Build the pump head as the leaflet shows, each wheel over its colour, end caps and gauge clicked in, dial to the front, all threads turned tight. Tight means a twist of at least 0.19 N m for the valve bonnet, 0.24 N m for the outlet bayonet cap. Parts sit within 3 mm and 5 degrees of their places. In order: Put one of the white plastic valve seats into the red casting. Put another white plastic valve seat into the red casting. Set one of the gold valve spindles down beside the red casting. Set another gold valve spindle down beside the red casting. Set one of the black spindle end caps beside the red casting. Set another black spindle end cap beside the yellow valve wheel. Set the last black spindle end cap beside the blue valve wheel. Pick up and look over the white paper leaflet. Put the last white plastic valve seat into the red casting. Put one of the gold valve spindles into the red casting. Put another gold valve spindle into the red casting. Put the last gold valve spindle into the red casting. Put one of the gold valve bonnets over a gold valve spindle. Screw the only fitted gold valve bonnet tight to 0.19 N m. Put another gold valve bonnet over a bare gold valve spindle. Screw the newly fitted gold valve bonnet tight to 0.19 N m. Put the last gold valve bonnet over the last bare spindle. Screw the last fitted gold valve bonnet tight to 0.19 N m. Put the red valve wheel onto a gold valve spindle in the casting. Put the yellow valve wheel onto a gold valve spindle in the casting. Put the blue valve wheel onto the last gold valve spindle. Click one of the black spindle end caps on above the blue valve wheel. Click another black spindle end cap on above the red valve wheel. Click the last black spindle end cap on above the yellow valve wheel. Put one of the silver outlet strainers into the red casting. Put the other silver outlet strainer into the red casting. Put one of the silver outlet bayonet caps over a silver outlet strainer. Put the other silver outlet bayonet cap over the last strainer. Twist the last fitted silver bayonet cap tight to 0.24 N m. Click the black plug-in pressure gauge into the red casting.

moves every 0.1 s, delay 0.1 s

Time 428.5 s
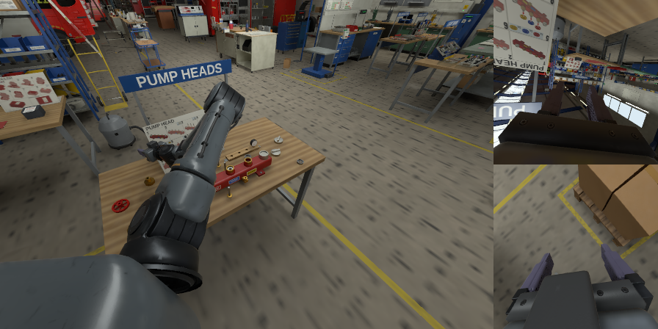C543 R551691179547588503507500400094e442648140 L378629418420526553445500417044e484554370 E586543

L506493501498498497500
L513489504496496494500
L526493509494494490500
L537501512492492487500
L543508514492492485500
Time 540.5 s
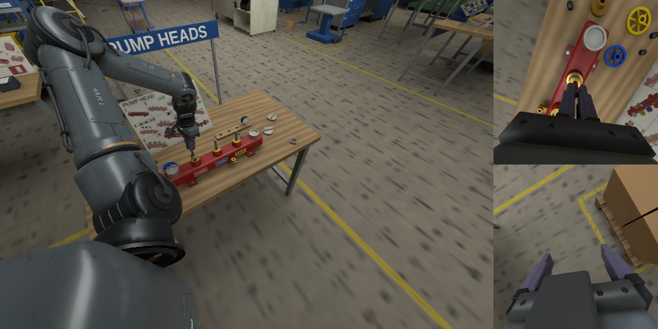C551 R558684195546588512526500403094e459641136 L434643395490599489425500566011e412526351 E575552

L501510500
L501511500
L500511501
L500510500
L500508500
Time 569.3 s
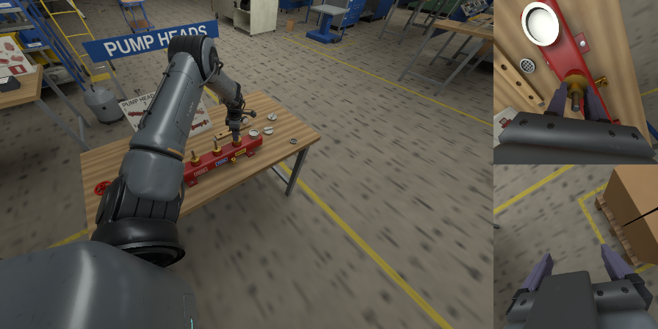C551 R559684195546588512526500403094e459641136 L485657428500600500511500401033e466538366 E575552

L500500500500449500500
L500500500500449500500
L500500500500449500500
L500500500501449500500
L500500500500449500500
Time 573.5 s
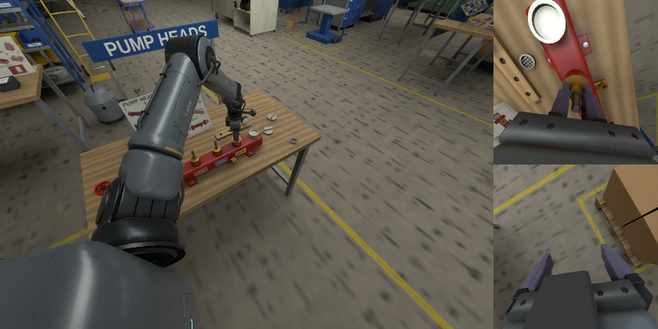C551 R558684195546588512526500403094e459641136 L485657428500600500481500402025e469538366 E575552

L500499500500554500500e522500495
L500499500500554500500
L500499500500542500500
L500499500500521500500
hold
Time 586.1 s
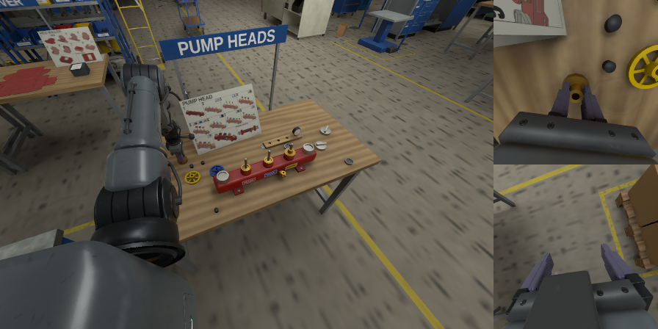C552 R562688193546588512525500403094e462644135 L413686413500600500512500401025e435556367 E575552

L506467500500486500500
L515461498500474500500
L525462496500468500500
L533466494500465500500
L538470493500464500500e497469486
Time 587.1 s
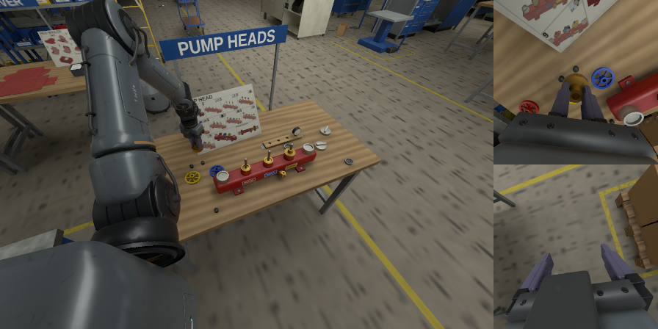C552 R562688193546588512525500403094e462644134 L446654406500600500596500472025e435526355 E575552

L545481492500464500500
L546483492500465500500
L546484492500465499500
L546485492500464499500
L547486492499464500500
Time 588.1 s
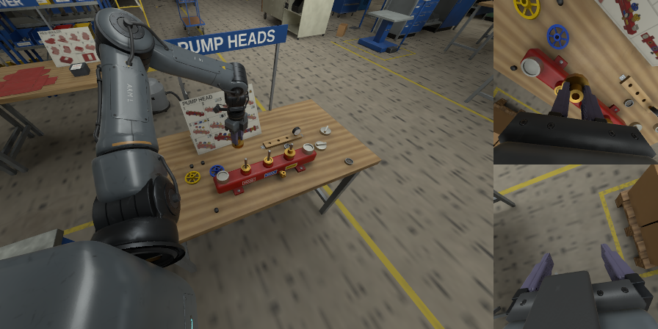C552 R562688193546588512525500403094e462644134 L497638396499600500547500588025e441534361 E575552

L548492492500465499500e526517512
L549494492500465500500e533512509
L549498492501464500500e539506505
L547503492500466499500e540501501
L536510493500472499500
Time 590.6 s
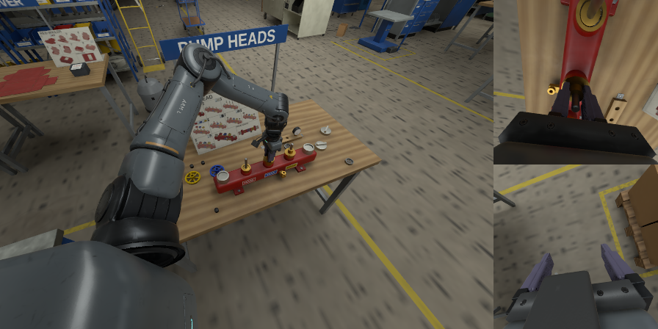C552 R562688193546588512525500403094e462644135 L529661391500600500475500597025e472548366 E575552

L501500500500552500500
L500500500500552500500
L500500500500552500500
L500500500500553500500
L500500501500553500500
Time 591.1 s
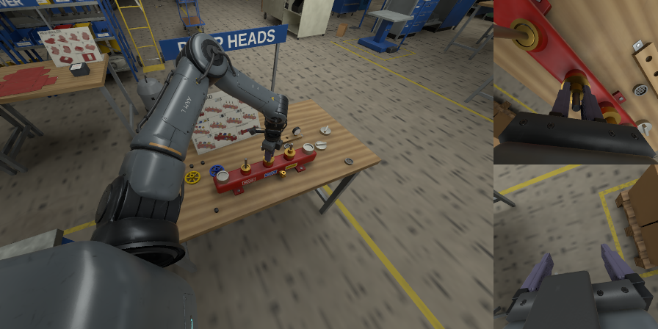C552 R562688193546588512525500403094e462644135 L529661391500600500567500574024e477542363 E575552

L500500501500552500500
L500500501500552500500e516487490
L500500501500553500500
L501500501500553500500
L501500501500552500500e512494493
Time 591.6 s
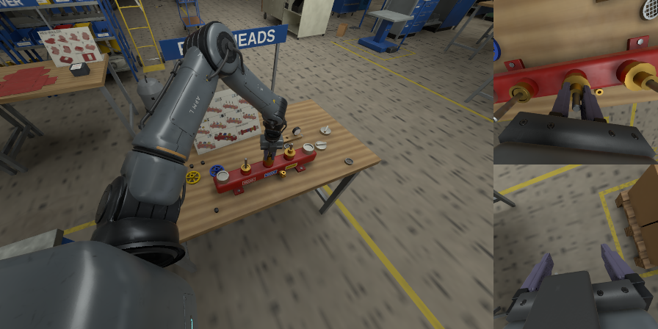C552 R562688193546588512525500403094e462644135 L529661391500600500599500483024e485536358 E575552

L501500501500552500500e504499498
L501500501500552500500e501500499
L501500501500553500500e502500499
L501499501500553500500e501500500
L501499501500552500500e501500500
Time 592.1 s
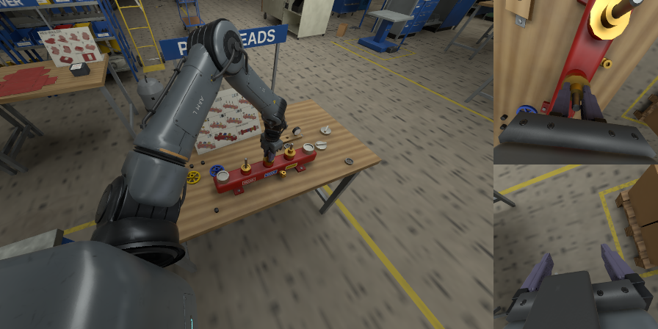C552 R562687193546588512525500403094e462644135 L529661391500600500539500408024e486535357 E575552

L501499501500549500500e500500500
L501499500500531500500
hold
hold
hold
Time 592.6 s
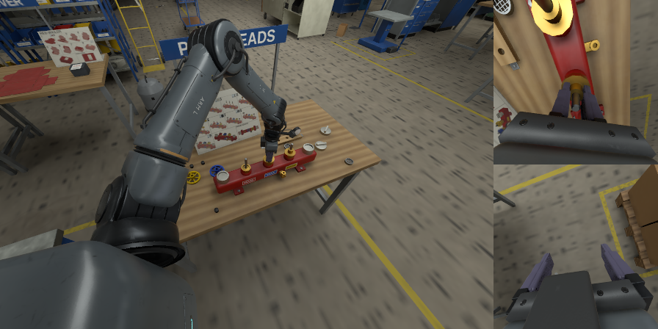C552 R562688193546588512526500403094e462644135 L529661391500600500493500400024e486535357 E575552

L501500500500500500510
L501500500500500500509
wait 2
L501500500
hold
L499500500500488500500
L500500500500467500500
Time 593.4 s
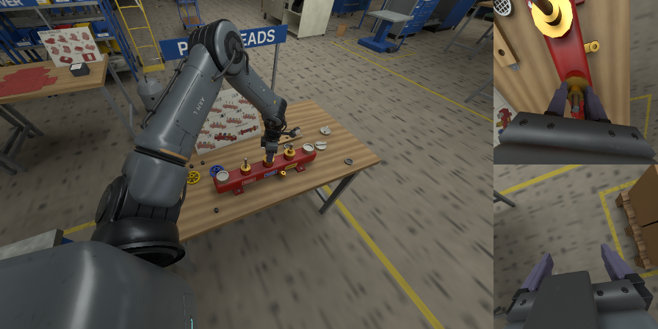C552 R562688193546588512526500403094e462644135 L529661391500600500496500400033e486535358 E575552

L500500500500453500500
L499500500500449500500
L500500500500449500500
L500500500500449500500
L500500500500449500500
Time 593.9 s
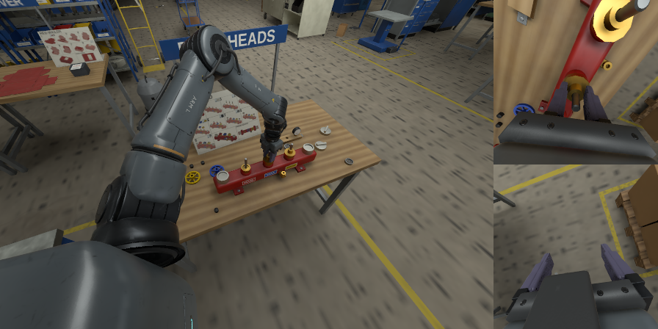C552 R562688193546588512526500403094e462644135 L529661391500600500575500434033e478541363 E575552

L500500501500449500500
L500501500500448500500
L500501500500448500500
L500500500500449500500
L500500500500449500500
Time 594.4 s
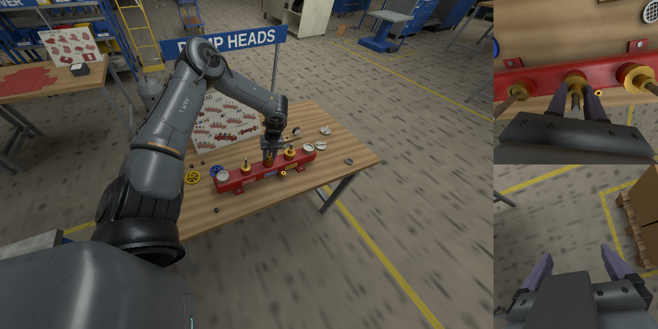C552 R562688193546588512525500403094e462644135 L529661391500600500597500526033e472548366 E575552

L500500500500448500500
L500500500500449500500
L500500500500449500500
L499500500500448500500
L500500500500448500500
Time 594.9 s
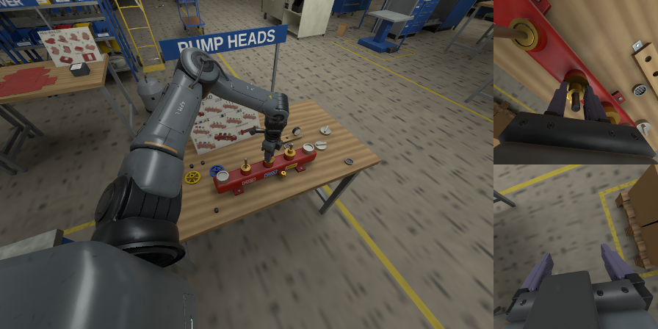C552 R562688193546588512525500403094e462644135 L529661391500600501533499594033e469553368 E575552

L500500500499449500500
L500500500500449500500e498504501
L500500500500448500500
L500500499500460500500e500500500
L500500500500481499500
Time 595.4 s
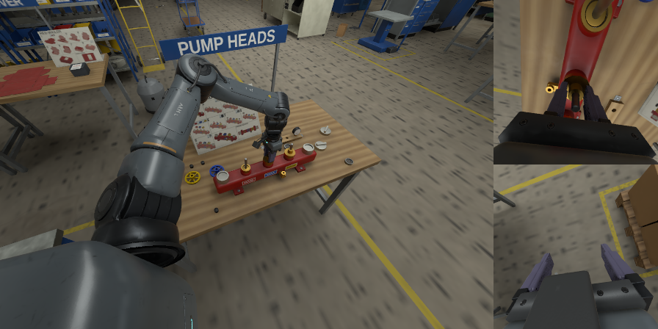C552 R562688193546588512526500403094e462644135 L529661391500600500441500581033e468555369 E575552

L501500500
L500500500500500500500
hold
L500500500500500500481
hold
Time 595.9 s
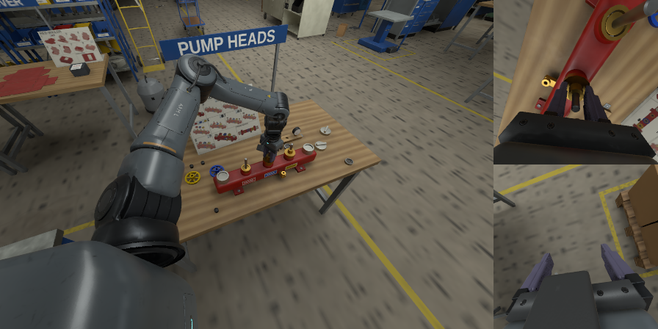C552 R562688193546588512525500403094e462644135 L529661391500600500434500575033e468555369 E575552

hold
hold
hold
hold
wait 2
L500500500500513500500
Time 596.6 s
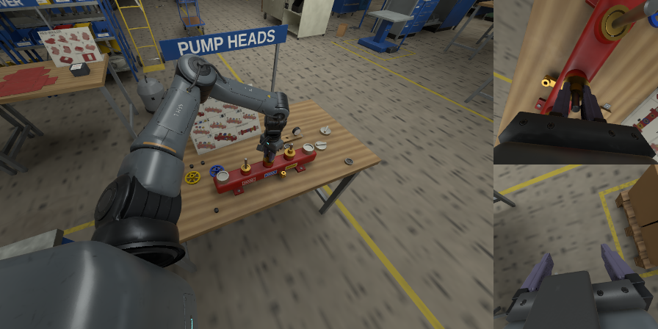C552 R562688193546588512525500403094e462644135 L529661391500600500434500575024e468555369 E575552

L500500500500534500500
L500500500500549500500
L500500500500553501500
L500500500500553501500
L500500500500554501500
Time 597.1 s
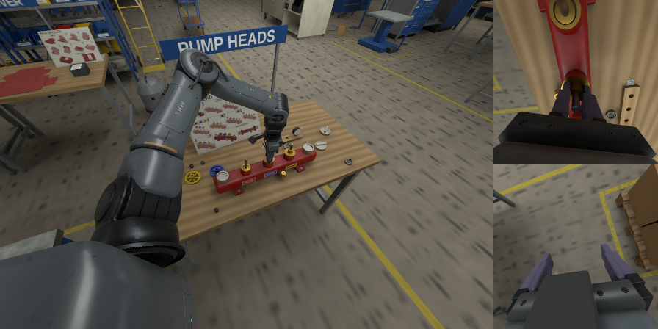C552 R562688193546588512526500403094e462644135 L529661391500600500512500599024e470551367 E575552

L500500500500554501500
L500500500500554501500
L500500500501554500500
L500500500501554500500
L500499501501553500500
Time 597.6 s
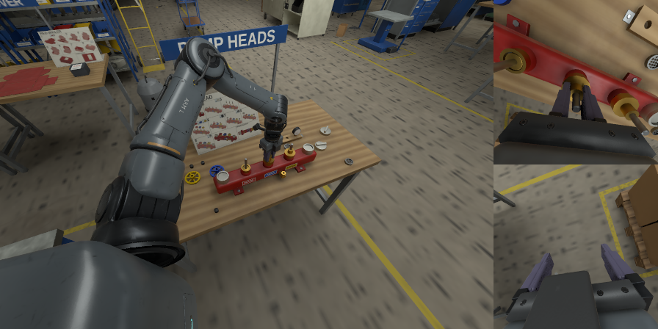C552 R562688193546588512525500403094e462644135 L529661391500600500591500540024e475545365 E575552

L501499501501553500500
L501499501501554500500
L501499501501554500500
L501499501501554500500
L501499501501554500500e518487488
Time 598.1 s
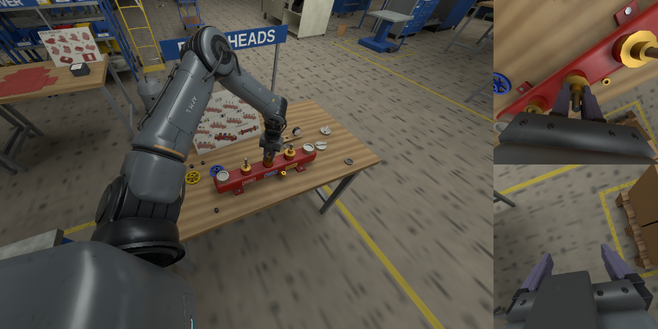C552 R562688193546588512525500403094e462644135 L529661391500600500582500443024e482538360 E575552

L501499501501553500500
L501499501501553500500e508494494
L501499501501554500500e501499499
L501499501501554500500e499499500
L501499500501553500500e500498499
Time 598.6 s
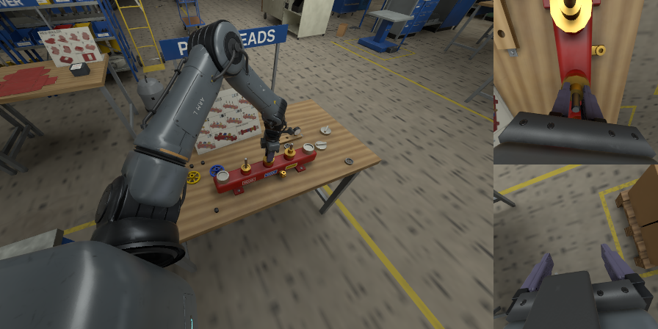C552 R562688193546588512525500403094e462644135 L529661391500600500494500400024e486535357 E575552

L501499500500554500500e499499500
L501499500500542500500e497500501
L501499500500520500500
hold
hold
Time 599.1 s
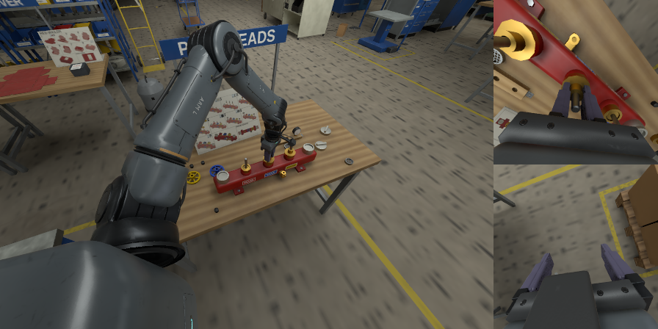C552 R562688193546588512525500403094e462644135 L529661391500600500440500420024e486536358 E575552

L501498500500500500510
L501498500500500500509
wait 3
L500500500500499500500
L499501500500496500500
L499501500500478500500
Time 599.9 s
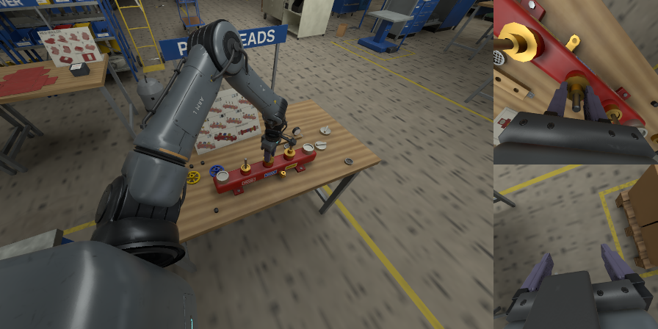C552 R562688193546588512526500403094e462644135 L530661391500600500441500419033e486536358 E575552

L500500500500459500500
L499500500500450500500
L499500500500449500500
L500500500500448500500
L500500500500448500500
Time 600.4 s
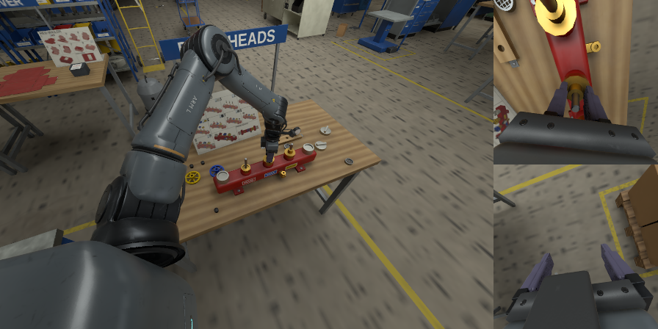C552 R562688193546588512526500403094e462644135 L529661391500600500517500401033e479541362 E575552

L500500500500449500500
L500500500500449500500
L500501500500449500500
L500501500500449500500
L500500500500448500500
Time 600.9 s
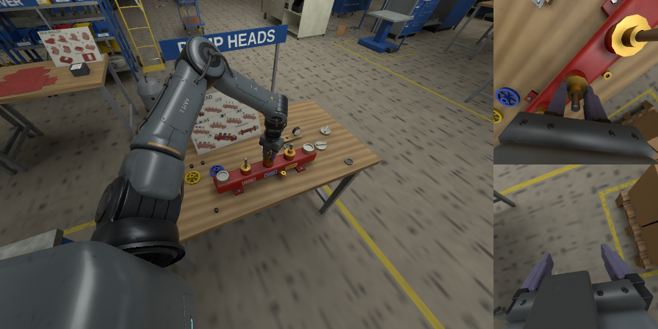C552 R562688193546588512525500403094e462644135 L529661391500600500591500459033e473547366 E575552

L500500500500448500500
L500500500500449500500
L500500500500449500500
L500500500500449500500
L500500500500449500500
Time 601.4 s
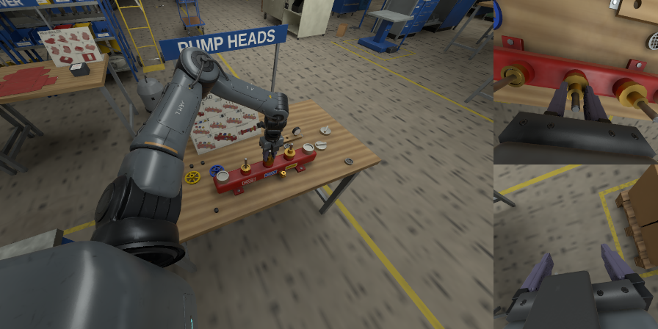C552 R562688193546588512525500403094e462644135 L529661391500600500584500554033e469553368 E575552

L500500500500448500500
L500500500500448500500
L500500500500449500500e500501500
L500500500500452500500e502496499
L500500500500470500500
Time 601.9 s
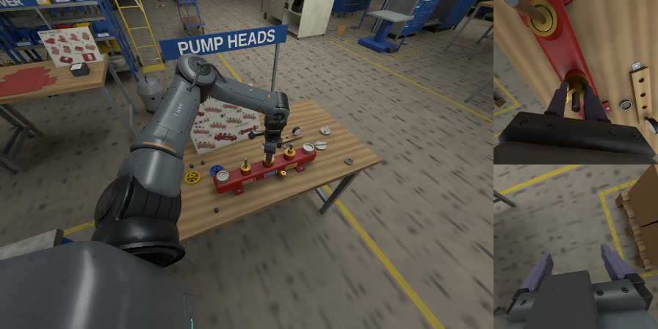C552 R562688193546588512525500403094e462644135 L529661391500600500503500600033e468554368 E575552

L500500500
hold
L500500500500500500500
hold
L500500500500500500481
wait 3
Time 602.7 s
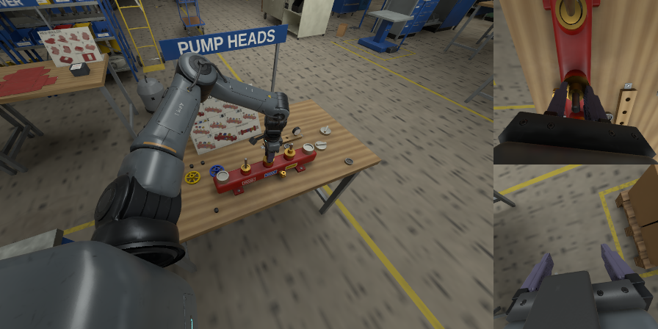C552 R562688193546588512525500403094e462644135 L529661391500600500485500599033e468554368 E575552

hold
hold
L501500500500504500500
L501500500500522500500
L501500500500542500500
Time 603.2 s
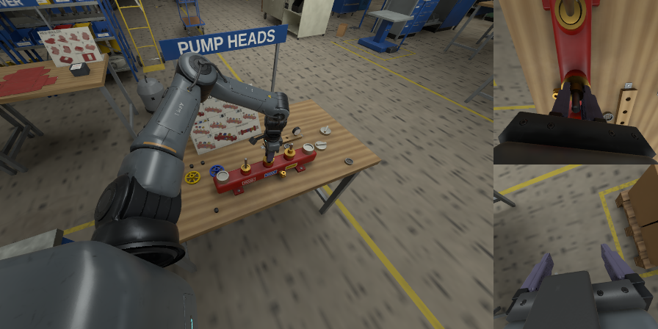C552 R562688193546588512526500403094e462644135 L529661391500600500492500600024e469554368 E575552

L500500500500551500500
L500500500500552500500
L501500500500552500500
L501500500500553500500
L501499500500553500500
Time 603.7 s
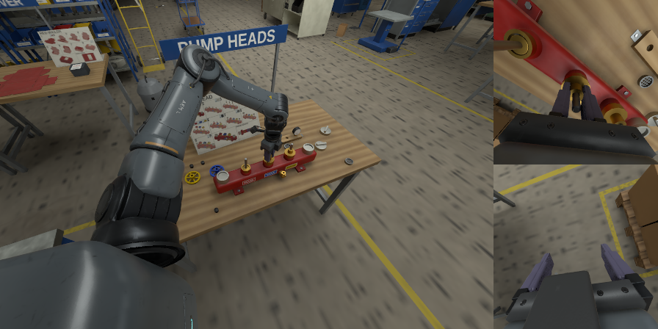C552 R562688193546588512526500403094e462644135 L529661391500600500577500564024e472548366 E575552

L501499500500553501500
L501499500500552501500
L501499500500552500500
L501499500500553500500
L501499500500553500500
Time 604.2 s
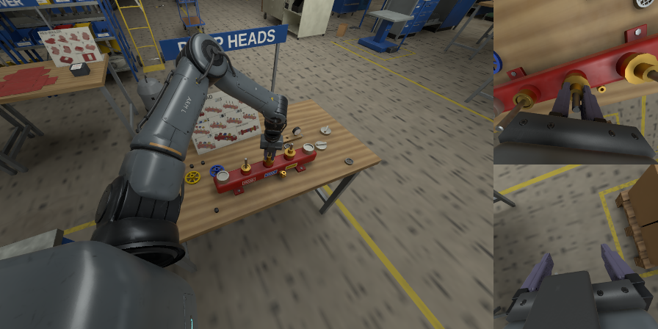C552 R562688193546588512525500403094e462644135 L529661391500600500595500469024e478541363 E575552

L501499500500552500500
L501499500501552500500
L501499500501553500500
L501499500501553500500
L501499500501552500500e511493493
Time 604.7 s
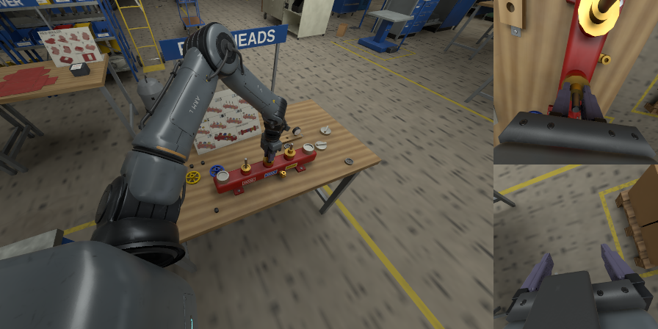C552 R562688193546588512525500403094e462644135 L529661391500600500525500403024e486536358 E575552

L501499500501552500500e503498498
L501499500501553500500e499500500
L501498500501553500500e501499499
L501498500501552500500e502497498
L501498500501549500500e500499500
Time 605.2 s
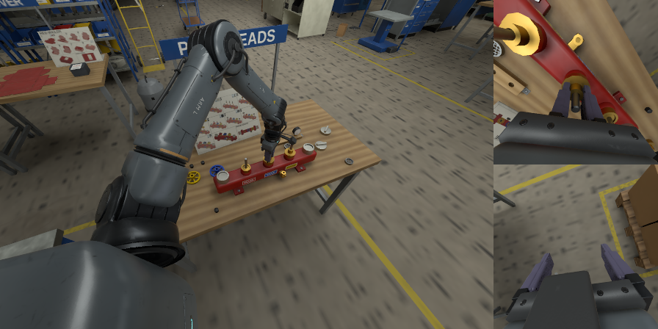C552 R562687193546588512525500403094e462644135 L529661391500600500432500426024e487535357 E575552

L501498500501530500500
L501498500501510500500
hold
hold
L501498500501500500510
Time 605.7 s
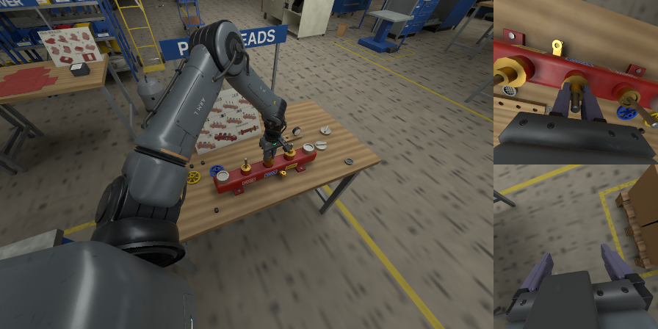C552 R562688193546588512525500403094e462644135 L529661391500600500410500456024e487535357 E575552

L501498500501500500509
hold
hold
hold
hold
L499501501500488500500
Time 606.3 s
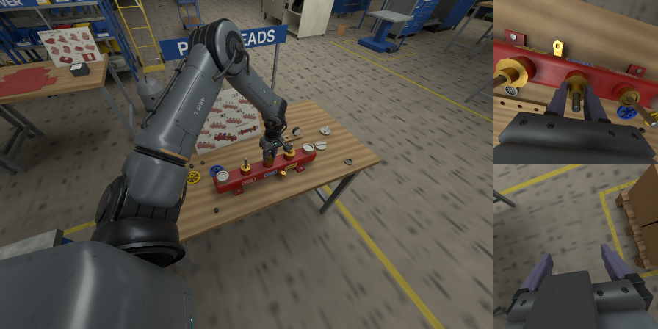C552 R562688193546588512526500403094e462644135 L529661391500600500410500456033e487535357 E575552

L500500500500467500500
L500500500500453500500
L500500500500449500500
L500500500500448500500
L500500500500448499500
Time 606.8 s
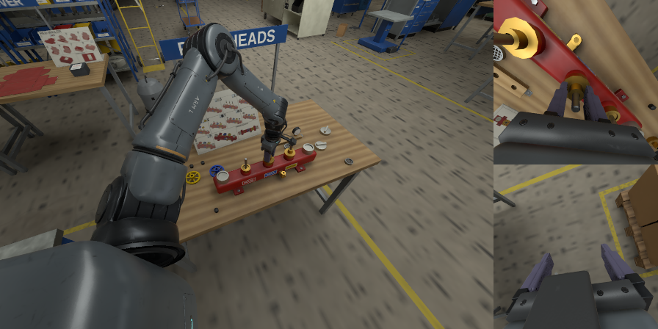C552 R562688193546588512526500403094e462644135 L529661391500600500461500408033e481539361 E575552

L499500500500449499500e484514510
L500500500500449500500
L500500500500448500500
L500500500500449500500
L500500500500449500500
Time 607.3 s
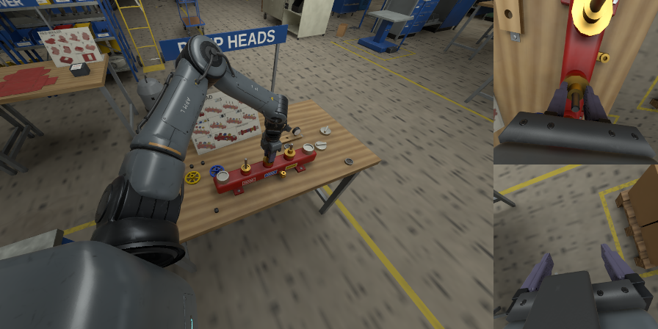C552 R562688193546588512525500403094e462644135 L529661391500600500555500417033e473546366 E575552

L500500500500449500500
L500500500500449500500
L500500500500448500500
L500500500500448500500
L500501500500449500500
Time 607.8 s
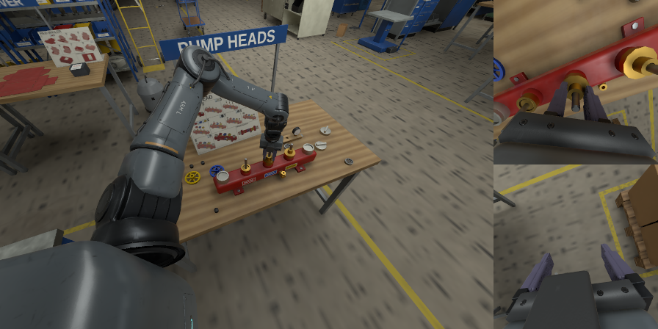C552 R562688193546588512525500403094e462644135 L529661391500600500600500500033e470552368 E575552

L500500500500449500500
L500500500500448500500
L500500500500448500500
L500500500500449500500
L500500500500460500500e499500500
